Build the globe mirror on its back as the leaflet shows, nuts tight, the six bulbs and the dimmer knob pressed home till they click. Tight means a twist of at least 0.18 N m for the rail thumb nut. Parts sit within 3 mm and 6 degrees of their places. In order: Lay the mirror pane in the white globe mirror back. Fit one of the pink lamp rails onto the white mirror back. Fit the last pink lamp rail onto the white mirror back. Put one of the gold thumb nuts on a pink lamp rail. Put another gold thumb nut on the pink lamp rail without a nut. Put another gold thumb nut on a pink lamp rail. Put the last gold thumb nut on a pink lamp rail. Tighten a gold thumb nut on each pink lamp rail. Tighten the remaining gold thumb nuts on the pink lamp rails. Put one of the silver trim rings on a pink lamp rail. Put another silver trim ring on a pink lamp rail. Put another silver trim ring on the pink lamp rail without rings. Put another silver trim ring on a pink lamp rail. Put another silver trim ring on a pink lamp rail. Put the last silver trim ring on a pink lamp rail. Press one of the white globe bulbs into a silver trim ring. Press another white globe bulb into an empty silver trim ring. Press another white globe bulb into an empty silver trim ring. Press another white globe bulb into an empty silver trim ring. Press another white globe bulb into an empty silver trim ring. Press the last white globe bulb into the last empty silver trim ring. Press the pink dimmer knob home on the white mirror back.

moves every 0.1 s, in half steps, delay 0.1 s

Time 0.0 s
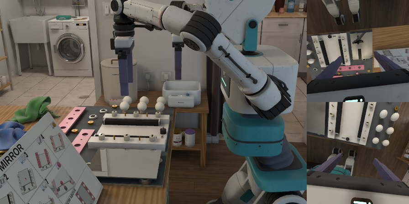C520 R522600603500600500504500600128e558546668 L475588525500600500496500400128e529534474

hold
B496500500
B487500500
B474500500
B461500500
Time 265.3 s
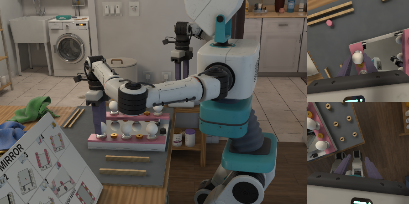C520 R530625646500600500556500583057e559570714 L445642558499600500522500598043e482586493

L502500501500500500500
hold
hold
hold
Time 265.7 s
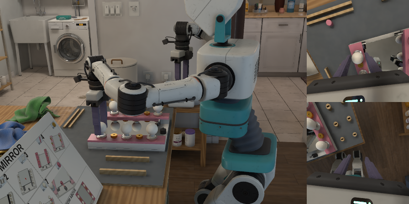C520 R530625646500600500556500583057e559570714 L445642558500600500522500597057e482586493

L500486500
L500466500
L500438500
L497418498500500500483
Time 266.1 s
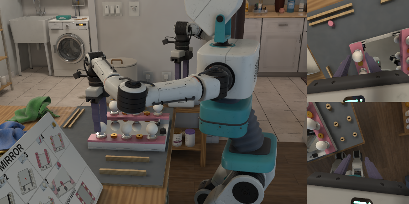C520 R529625646500600500556500583057e559570714 L445637558500600500522500598057e482585493

L485426494e497464512
L468452488e496472514
L441490478500496500500
L420522470500492500500
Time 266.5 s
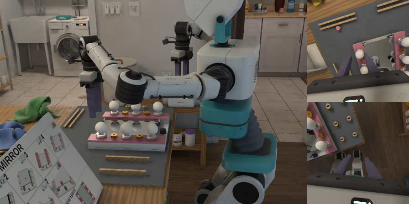C520 R530625646500600500556500583057e559571714 L440624556500600501522499598040e481578496

L411542467500490500500
L406548467499490502500
L404552466499490502500
L406552467499490502500
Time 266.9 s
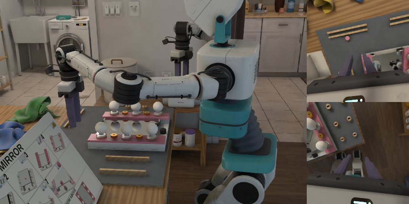C520 R530625646500600500556500583057e559571714 L420632549501600501515499599040e478581501

L414554469498492503500
L428554472
L454544483500498504500
L479534492
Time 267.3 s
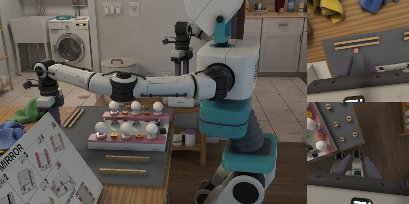C520 R529625646500600500556500583057e559571714 L404643542501600500510500600040e473584514

L490522497499500502500
L496514500
hold
hold
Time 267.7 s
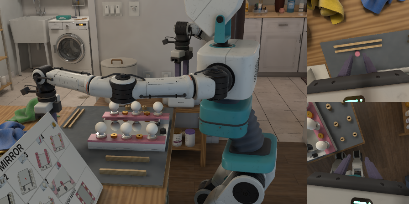C520 R529625646500600500556500583057e559571714 L402648542500600500510500600040e473586517

hold
hold
L501514498
L500528496
L499538497
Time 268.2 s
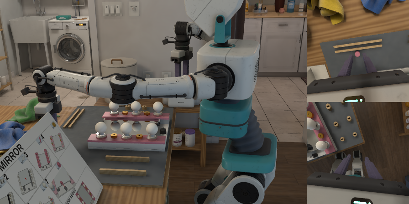C520 R530625646500600500556500583057e559571714 L402649542500600500509500600040e473587517

L500542500e499510497
L500532500e501508498
L500518500
hold
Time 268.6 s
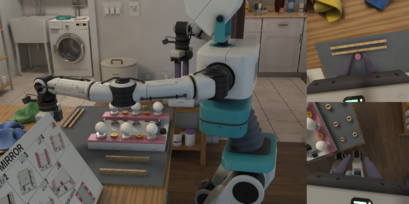C520 R529625646500600500556500583057e559570714 L402656541500600500509500600040e473590516

hold
L500500500500500500460
hold
hold
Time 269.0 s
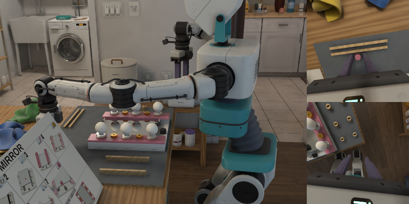C520 R530625646500600500556500583057e559570714 L402658541500600500509500600040e473590516

hold
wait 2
L500498500
L500484500
L500466500
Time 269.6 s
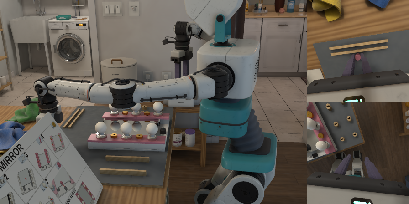C520 R529625646500600500556500583057e559570714 L402657541500600500509500600022e473590516

L500438500
L500416500
L502400501
L510400503
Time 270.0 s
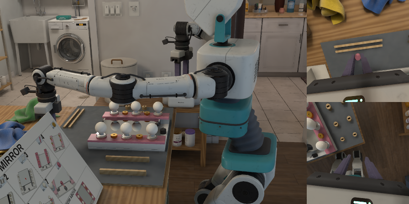C520 R529625646500600500556500583057e559570714 L402645541500600500509500600022e473585517

L531420511
L555448520e518480445
L576474528
L593492535
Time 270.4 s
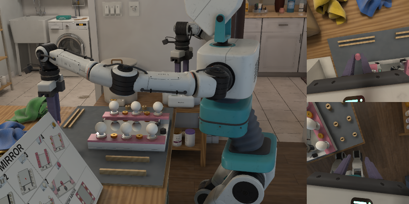C520 R530626646500600500556500583057e559570714 L408627544499600500510500600022e475577512

L601500537
L603502538
L604502539
L604504539e514500471
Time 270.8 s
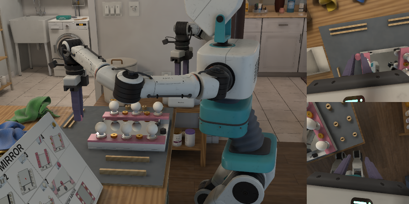C520 R529625646500600500556500583057e559570714 L429626552499600500510500600022e479579499

L603504541
L603502541
L605502542
L605502542
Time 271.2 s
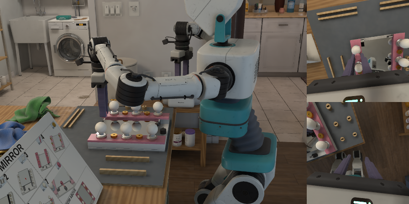C520 R530625646500600500556500583057e559570714 L451626560499600500509500600022e481579494

L606502540
L604502539e493488517
L603502541
L605502542
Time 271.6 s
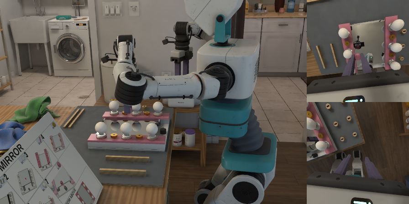C520 R530625646500600500556500583057e559570714 L474626569499600500509500600022e480578497

L603502541
L602508540
L587528534
L567548527e485506542
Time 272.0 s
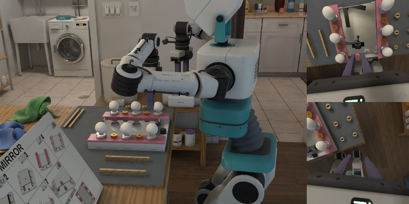C520 R530625646500600500556500583057e559570714 L496627577499600500509500600022e476575507

L539566516e490522526
L517574507e492536509
L503562502e496536500
L500540500e498524499
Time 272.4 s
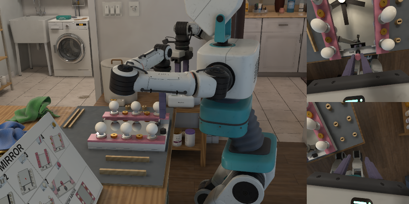C520 R530625646500600500556500583057e559570714 L506640581500600500509500600022e474579514

L500522500e499512497
L500512500e500506500
Le500502500
hold
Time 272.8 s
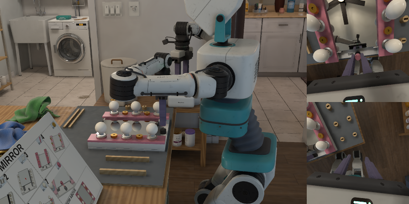C520 R530626646500600500556500583057e559570714 L506646581500600500509500600022e474582513

L500500500
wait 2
L500502500
L500504500
L500508500
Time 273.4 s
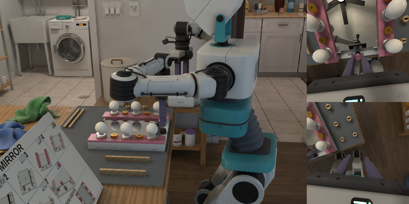C520 R530625646500600500556500583057e559570714 L506647581500600500509500600022e474583513

L500510500
L500512500
L500512500
L500510500
